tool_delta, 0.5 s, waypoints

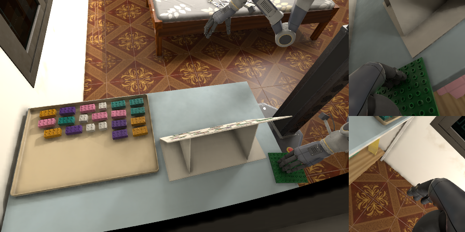R 252 681 958, 0 100 0, -96 0 -27, 96, tips 15 -12 123, 21 106 124, 4 106 125, -13 107 122, -28 104 102. L 520 814 328, 2 100 0, 97 -2 24, 96, tips 15 12 123, 21 -106 124, 3 -107 125, -13 -107 122, -28 -104 102. Base. Camera 836, 3 84 55, 100 -4 0

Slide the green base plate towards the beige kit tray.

R500500500500500500500 L584502501499501492500t500500500i500500500m501502500 B500500500
